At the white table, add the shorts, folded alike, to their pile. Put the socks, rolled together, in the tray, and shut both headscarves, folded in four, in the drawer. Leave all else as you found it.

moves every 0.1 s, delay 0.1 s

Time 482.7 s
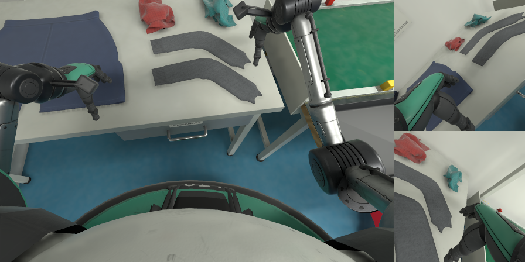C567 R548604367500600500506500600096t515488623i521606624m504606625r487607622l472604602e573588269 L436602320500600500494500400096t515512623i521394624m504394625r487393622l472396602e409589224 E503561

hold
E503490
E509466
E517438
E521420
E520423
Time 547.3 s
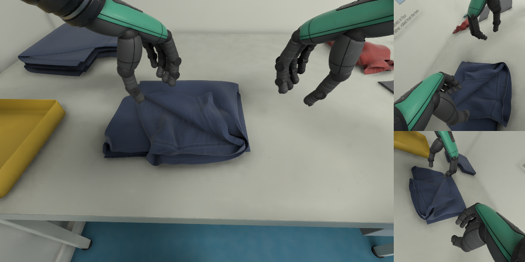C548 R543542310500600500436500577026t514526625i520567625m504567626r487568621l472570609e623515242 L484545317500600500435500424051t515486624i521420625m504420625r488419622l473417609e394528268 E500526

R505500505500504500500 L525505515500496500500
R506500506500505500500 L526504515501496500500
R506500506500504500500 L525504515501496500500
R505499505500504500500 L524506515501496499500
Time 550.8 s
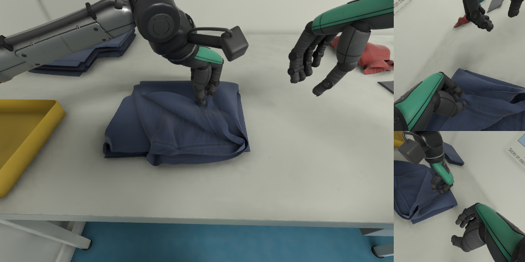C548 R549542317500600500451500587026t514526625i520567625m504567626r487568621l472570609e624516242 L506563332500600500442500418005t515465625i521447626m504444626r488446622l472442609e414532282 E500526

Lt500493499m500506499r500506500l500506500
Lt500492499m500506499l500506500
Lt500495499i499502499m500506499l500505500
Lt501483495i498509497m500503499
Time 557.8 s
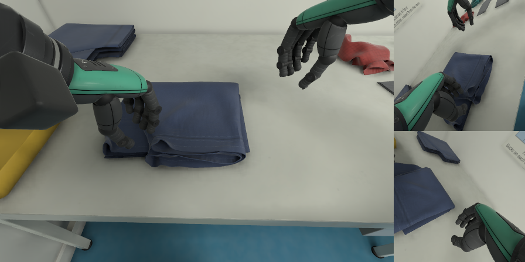C548 R546542323500600499457500590026t514526625i520567625m504567626r487568621l472570609e620513248 L477553299500600500442500419024t515473624i521433625m504434625r487433622l472431609e385529256 E500526

R493500510500504500500 L492492527500502500500
R493500510500503500500 L493492527500502500500
R494500509500504500500 L493492527500502500500
R494499509501504500500 L493491527
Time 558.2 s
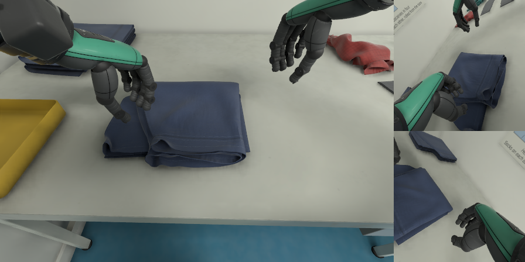C548 R543542327500600500462500593026t514526625i520567625m504567626r487568621l472570609e618511251 L475550310500600500440500420024t515473624i521433625m504434625r487433622l472431609e386529258 E500526

R494500509500504500500 L492491527500501500500
R494500510500504500500 L493491527501502500500
R494500510500504500500 L493491527501502500500
R494499510501503500500 L493492526
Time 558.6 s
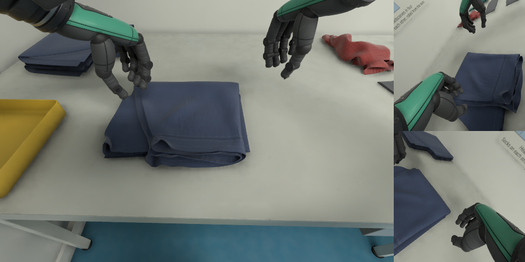C548 R541542331500600500468500595026t514526625i520567625m504567626r487568621l472570609e615509255 L471547321500600500438500422024t515473624i521433625m504434625r487433622l472431609e388529261 E500526

R494499509500503500500 L492492526500501500500e507496508
R494499509500504500500 L492492526500502500500e508495509
R494499509500504500500 L493491526
R495500508501503500500 L495493522500501500500
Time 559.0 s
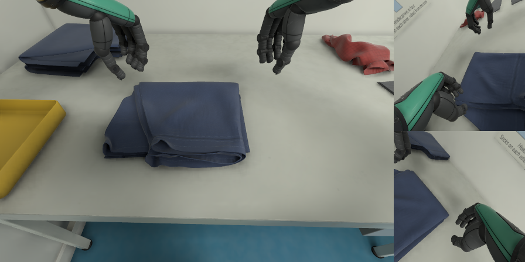C548 R538542335500600500472500596026t514526625i520567625m504567626r487568621l472570609e612508259 L468544332500600500436500423024t515473624i521433625m504434625r487433622l472431609e391528265 E500526

R496500506500502500500 L496494516501501500500
L497497508
hold
hold
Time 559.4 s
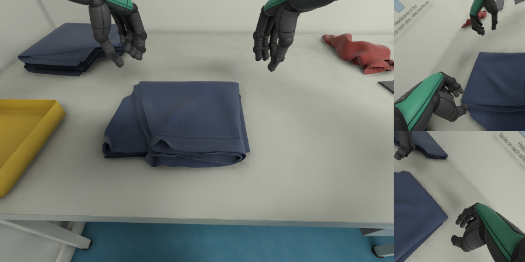C548 R537542337500600500475500597026t514526625i520567625m504567626r487568621l472570609e610507261 L467542337500600500435500424024t515473624i521433625m504434625r487433622l472431609e394527268 E500526

hold
R501499500 L501499500
R503499499 L503499499 B500501501
R506499498501501500500 L506499499 B501502502
R509499496 L509500498500501500500 B502505504
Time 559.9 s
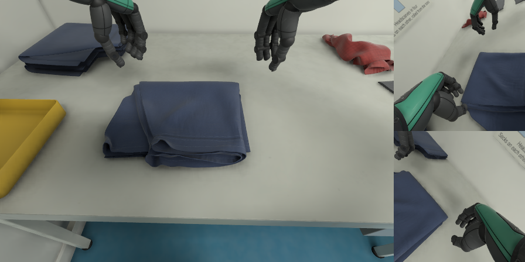C548 R538542337500600500475500597026t514526625i520567625m504567626r487568621l472570609e610507261 L467542337500600501435500424024t515473624i521433625m504434625r487433622l472431609e394527268 E500526

R512499495500501500500 L513500498 B504507506
R516500494499502500500 L516500497500502500500 B504509508
R519500492e511503486 L519500496500502500500 B505509510
R523500490500502500500e512502483 L523500496500502500500 B505511511
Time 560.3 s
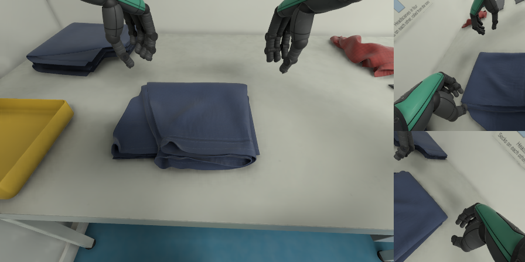C549 R543542335500600500477500597026t514526625i520567625m504567626r487568621l472570609e614508257 L473542336500600500434500425024t515473624i521433625m504434625r487433622l472431609e397527270 E500526

R525499489500502500500e514505481 L525499495500502500500 B507512512
R526499489500503500500 L527499495500503500500 B507514513
R527500488500503499500 L528500494500503500500 B507515514
R529500487500503499500 L529500494500503500500e515495511 B507515514
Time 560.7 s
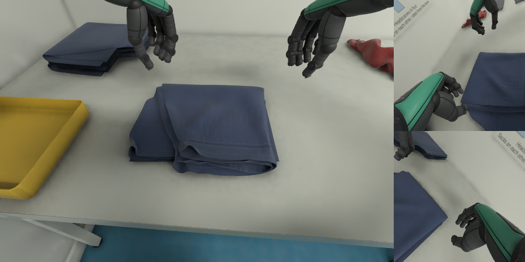C548 R553542330500600500480500598026t514526625i520567625m504567626r487568621l472570609e620511249 L483542335500600500431500428024t515473624i521433625m504434625r487433622l472431609e402526274 E500526

R530498485500503500500 L530499492500503500500 B508515515
R531499485500503500500 L531499492500503500500 B508515515
R530500486500503500500 L531500492500503499500 B508516515
R528500486499502500500 L528500493500503499500 B507515514
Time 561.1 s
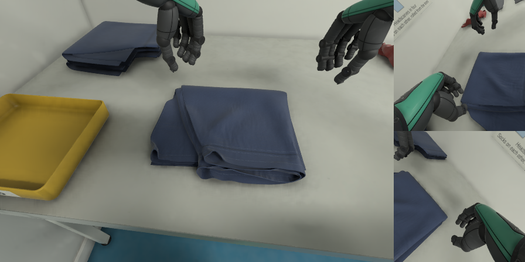C549 R565542324500600501484499599026t514526625i520567625m504567626r487568621l472570609e625515239 L496542332499600500428500430024t515473624i521433625m504434625r487433622l472431609e409524279 E500526

R526499486499502500500 L527500492500503500500 B507515514
R525499487500503500500 L526499492 B506514513
R524499487 L525499492500502500500 B506513512
R521500488500502500500 L521500494500502500500 B506511511
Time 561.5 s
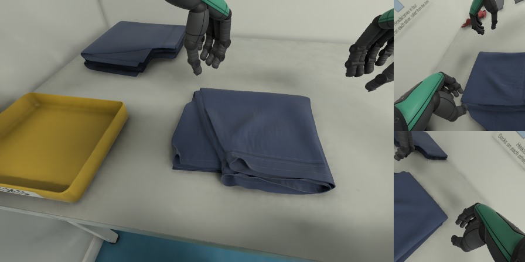C549 R576542319500600501488499599026t514526625i520567625m504567626r487568621l472570609e628521231 L506542329500600500426500433024t515473624i521433625m504434625r487433622l472431609e416524283 E500526

R518500490499502500500 L518500494501502500500e511496504 B505509509
R515500493 L515500495e507495502 B504508508
R512499494500501500500 L512499496500501499500 B503506506
R508499494 L509499497 B502505504
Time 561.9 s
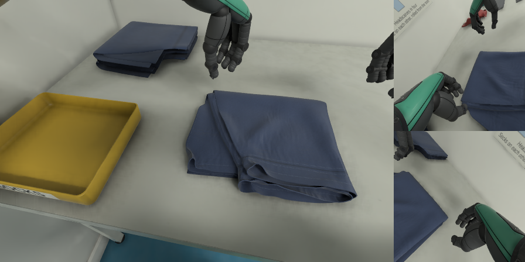C548 R583542316500600500490500600026t514526625i520567625m504567626r487568621l472570609e629524225 L513542327500600501424500435024t515473624i521433625m504434625r487433622l472431609e420523284 E500526

L504500499500501500500
L502500499
hold
hold
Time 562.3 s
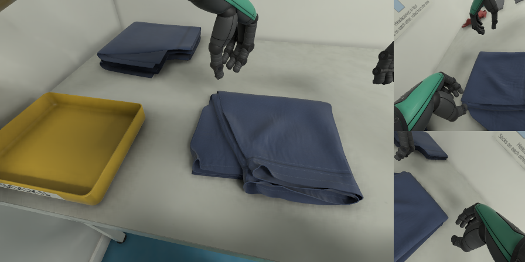C548 R584542315500600500490500600026t514526625i520567625m504567626r487568621l472570609e629525224 L515542326500600500424500435024t515473624i521433625m504434625r487433622l472431609e421522285 E500526

hold
hold
R495502503499500500500t501495499i501505500m500505499r500505500l500505500 L502503503499499501500t500506500i500494500m500493500r500493500l500494500
R490506508498500500500t501490499i501510500m500510499r500511500l500510500 L506506506t500512500i500488500m500488500r500490500l500489500
R483511514497500499500t500485499i500515500m500515500r500512500l501512500 L509511510498498502500t500517500i500484500m500485500r500484500l500484500
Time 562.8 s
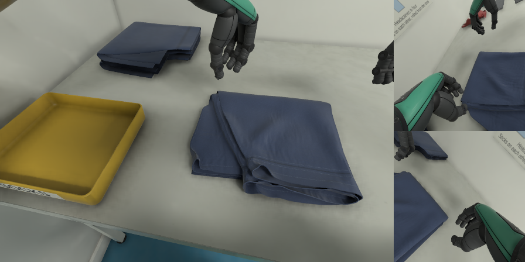C548 R584542315500600500490500600028t515525625i521568625m504568625r487569621l472571609e629525225 L515542327500600500424500435027t515474624i521432625m504433625r487432622l472430609e422522285 E500526

R478514518496500499500t500484500i500515500m500516500r500513500l501513500 L511514513498497503500t500516500i500485500m500485500r500485500l501488500
R475515519496500499500r500511500l501508500 L513515515497497503500t500510500
R475515520496501500500m500505500 L513515515497497503500
R475516519496501500500l500503499 L513515514497497503500l500498500
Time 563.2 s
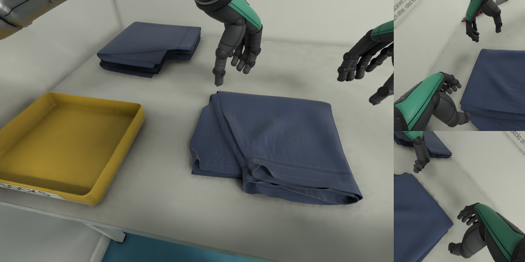C548 R576547321501600494490506599063t515508624i521586625m504586625r487585622l473587610e627521234 L519548331496600497426495433063t515492624i521414625m504414625r487414622l473413609e428523287 E500526

R476515519496500500500 L513514514498497503500
R480512515497500500500 L511512512498497502500l499498500
R485508511498500500500 L508508509499498502500
R492504506 L504504504
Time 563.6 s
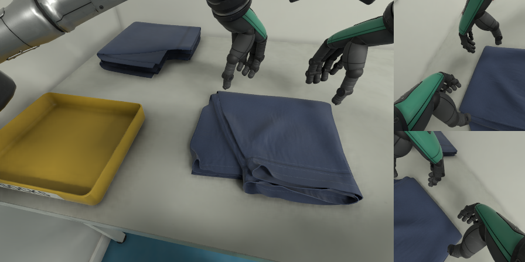C548 R566553329501599489491511599066t515506624i521587625m504587625r487588622l473590609e622517245 L524553337492599492429489430066t515494624i521413625m504413625r487413622l473411609e437524289 E500526

L501501501500500500500
hold
hold
hold
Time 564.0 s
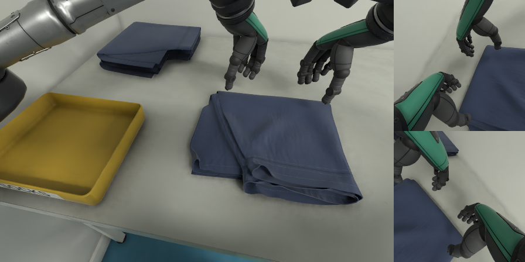C548 R564555330501599488491512599066t515506624i521587625m504587625r487588622l473590609e621517248 L525555338491599491430488430066t515494624i521413625m504413625r487413622l472411609e439524289 E500526

hold
hold
R500499499
hold
R500499499
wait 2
R500504501 L501504501
R500509501e500500501 L501509502
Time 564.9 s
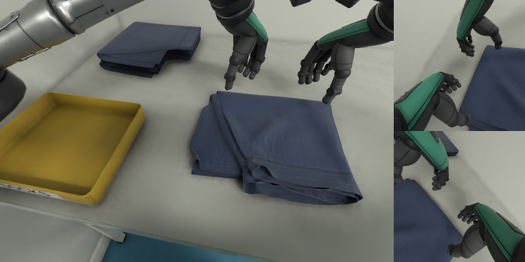C548 R564554330501599488491512599066t515506624i521587625m504587625r487588622l473590609e621517248 L525555338492599491430488430066t515494624i521413625m504413625r487413622l472411609e439524289 E500526

R501516502 L502517503
R501520503 L502521504
R500523502 L502524503
R500523501 L501523501
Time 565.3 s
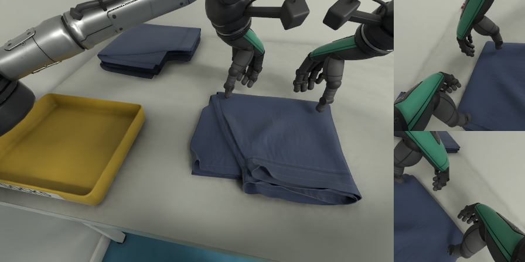C548 R565562331501599488491512599066t515506624i521587625m504587625r487588622l473590609e622518248 L526562340491599491430488430066t515494624i521413625m504413625r487413622l472411609e439527289 E500526

R500518500 L500519499
R500513499 L499514500e497504500
R500507499e500498500 L500507500
Re500496499
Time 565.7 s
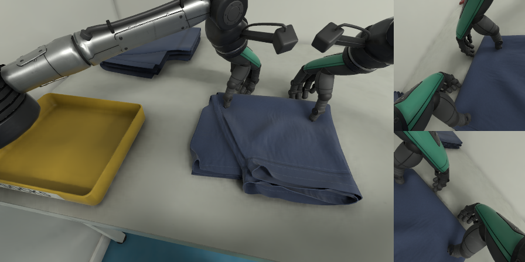C548 R565568332501599489491512599066t515506624i521587625m504587625r487588622l473590609e622521248 L526569340492599491430488430065t515494624i521413625m504413625r487413622l472411609e439531289 E500526

hold
hold
hold
Rt500506500i500494500m500495500r500495500l500494500 Lt500494500i500506500m500505500r500504500l500503500
Ll500503500
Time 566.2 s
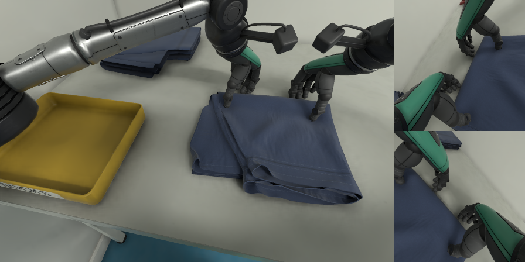C548 R565568332501599489491511599066t515506624i521587625m504587625r487588622l473590609e622519248 L526569340492599492430488430065t515494624i521413625m504413625r487413622l472411609e438530290 E500526

Rr500495500l500494500 Lm500505500r500504500l500502499
Rt500505500i500494500m500495500r500495500l500494500 Lt500495500i500505500m500505500r500505500l499498499
Rt500505500m500495500r500495500l500494500 Li500506500m500505500r500505500l499497498
Rt500505500i500494500r500495500l500494500 Lt500495500m500505500r500505499l499495498
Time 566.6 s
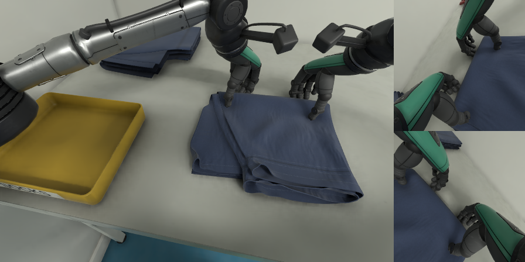C548 R565568332501599489491511599056t515510624i521582625m504580625r487581622l473581609e622519248 L526569340492599492430488430054t515489624i521419625m504420625r487419622l473418611e438530290 E500526

Rt500505500m500496500r500495500l500494500 Lt500495500i500505500m500505500r500505499l499492498
Rt500505500i500495500m500496500r500495500l500494500 Li500505500m500504500r500505500
Rt500505500i500495500m500496500r500495500l500495500 Lt500495500m500504500r500505500
Rt500505500m500496500r500495500l500495500 Lt500495500i500504500m500504500r500505500
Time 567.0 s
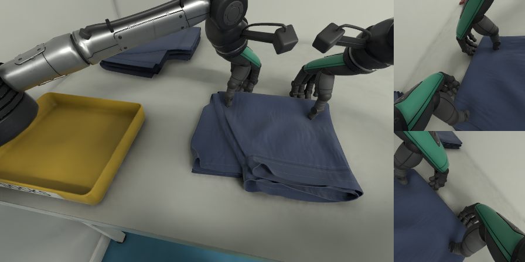C548 R565568331501599489491511599049t515512624i521578625m504575625r487575622l473573609e622519248 L526569340492599491430488430046t515487624i521425625m504426625r487425622l472411609e438530290 E500526

Rt500506500i500496500m500496500r500495500l500495500 Lt500495500i500504500m500504500r500505500
Ri500496500m500496500r500495500l500495500 Lt500495500i500504500m500504500r500505500
Rt500506500m500496500r500495500l500495500 Lt500495500i500504500m500504500r500505500
Rt500507500i500496501m500496501r500495500l500495500 Lt500494500i500504500m500504500r500505500
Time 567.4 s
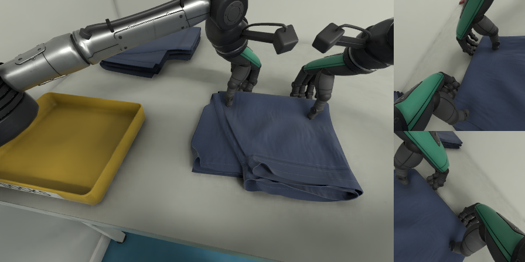C548 R565568331501599488491512599043t515514625i521573625m504570625r487568622l473567609e622519248 L526569340491599491430488430040t515485625i521429625m504431625r487431621l472410609e439530290 E500526

Rm500496501r500495500l500495500 Li500504500m500504500r500505500
Rt500508500i500495500m500495500r500495500l500495500 Lt500494499i500504500m500504500r500505500
Rt500508500i500493500m500494500r500495500l500495500 Lt500493499i500505500m500504500r500505500
Rt500504500i500493500m500494500r500495500l500495500 Li500505500m500504500r500505500
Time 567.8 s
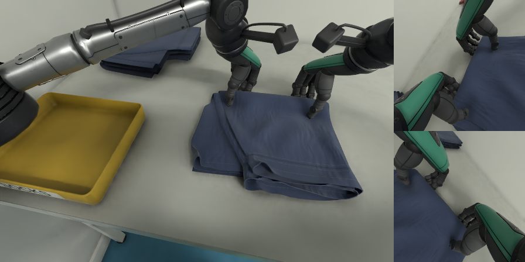C548 R565568331501599488491512599035t515517625i521569626m504565626r487562622l472561609e622519248 L526569340491599491430488430033t515482625i521433625m504436625r487437622l472410609e439530290 E500526

Ri500494500m500494500r500495500l500495500 Li500505500m500504500r500505500
Ri500493499m500494499r500495500l500495500 Lt500495500i500506500m500505500r500505500
Ri500493499m500493499r500494500l500495500 Lt500495500i500506500m500505500r500505500
Ri500493499m500494499r500494500l500495500 Lt500494500i500507499m500505500r500505500
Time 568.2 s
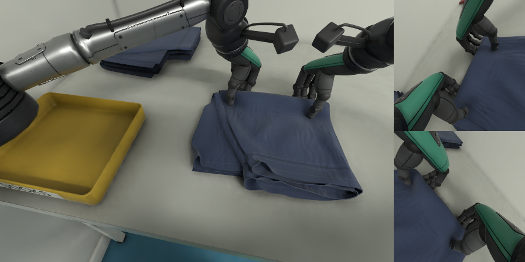C548 R565568331501599488491512599030t514516625i521562626m504559626r487557622l472554609e622519248 L526569340491599491430488430026t515480624i521437626m504441625r487443622l472410609e439530290 E500526

Ri500494500m500494500r500494500l500495500 Lt500493500i500507499m500505500r500505500
Ri500494500m500494499r500494499 Lt500493500i500507499m500505500r500505500
Ri500494499m500493499r500494499 Lt500498500i500506500m500505500r500505500
Ri500492499m500493499 Li500507500m500505500r500505500
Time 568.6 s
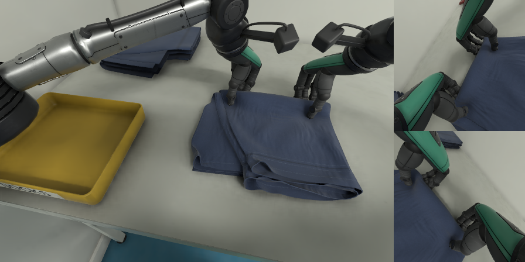C548 R565568331501599488491512599025t515516625i522557626m504554626r487550622l472549609e622519248 L526569340492599491430488430019t515478625i521443626m504446626r487449622l472410609e439530290 E500526

Ri499493499m500493499 Li500508499m500506500
Rt500505499i499493499 Li500510497m500506499
Ri499493498r501499500 Lt501482496i499511496m500504497
Rt501524496i499491497m501495497 Lt502470492i498515494m501505496l500501500
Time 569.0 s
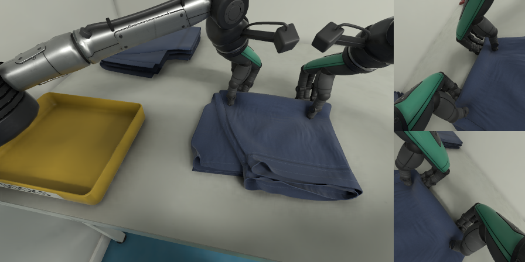C548 R565568331501599488491512599021t515515625i521553626m503550627r487548622l472549609e622519248 L526569340492599491430488430014t515480625i521449626m504452626r487453622l472410609e439530289 E500526

Rt502536492i499486494m501492495 Lt503461486i498518492m501507495
Rt504543486i498482491m502490494 Ll500501500
R501503500t503538487i498482492m502489495 Li499519491l500502501
Rt503535487 Lm500509496
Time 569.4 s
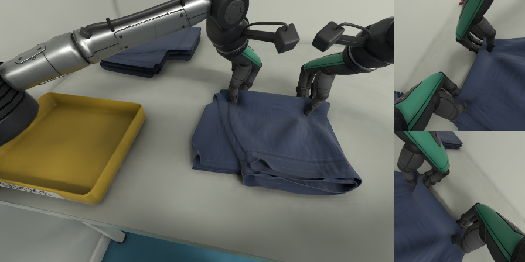C548 R564567332501599488491512599006t516527624i522548625m506548626r487549623l472549609e622519248 L526569340492599491430488430004t516469624i520450626m505451625r487453622l472411609e439530290 E500526

Rm498489494 Lt502469488m500510496
Rt503536486i498482491 Lt502469487i498520491m500511495l501499500
Ri498482491
Lt502468487i497521490
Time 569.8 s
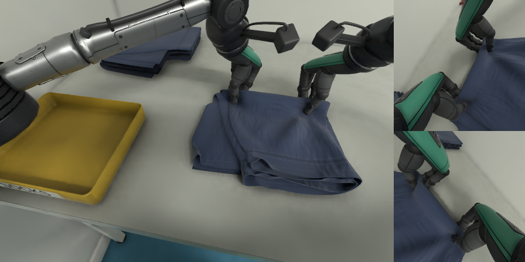C548 R564567332501599488491512599006t516527624i521548625m506548626r487549623l472549609e622519248 L526569340492599491430488430003t517469624i521450626m504451626r487453622l472412610e439530290 E500526

hold
hold
Lt502467486m501511494
hold
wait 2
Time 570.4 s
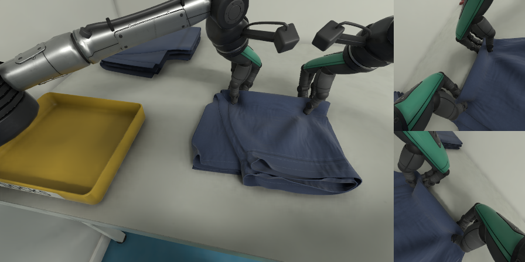C548 R564567332501599488491512599006t516528624i521548625m506549626r487549623l472549609e622519248 L526568340492599491430488430003t517469624i522451625m508452626r487453622l472412610e439530290 E500526

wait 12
R501500499 L499498500
R502494498 L498492499
R502485497 L497483498
R502478496 L497476497
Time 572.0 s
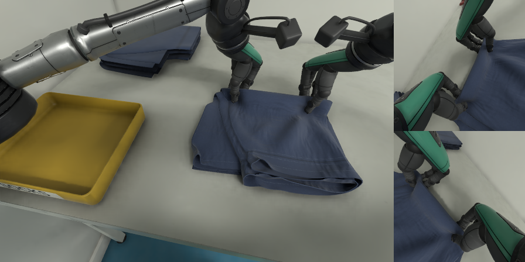C549 R564565331501599488491512599004t516529624i521548625m506548626r487549623l472549609e622519247 L526566339492599491430488430003t517469624i522451625m508452626r487453622l472412610e439529289 E500526

R501474494502500499500 L496472495501500499500
R501473492503500500500 L496473493502500498500
R501474490504500500500 L495474491503500497500
R501474489505500500500 L495474490504500497500e487489497
